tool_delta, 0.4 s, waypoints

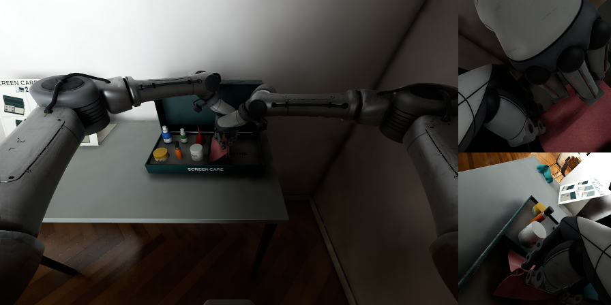R -16 421 512, -8 99 14, -100 -8 0, 0, tips 17 39 135, 27 54 136, 7 55 137, -11 47 60. L -14 424 599, -8 99 13, -100 -8 1, 0, tips 16 -36 134, 27 -51 135, 7 -53 136, -11 -47 60. Base. Head 0 42. Camera 523, 0 67 74, 100 0 0

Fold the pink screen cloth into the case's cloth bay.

R508416545490500502500t506544477i492481490m497478486r500499500 L505418543489499501500t506458480i492517491m497521487r500501500 B500500500 E500499
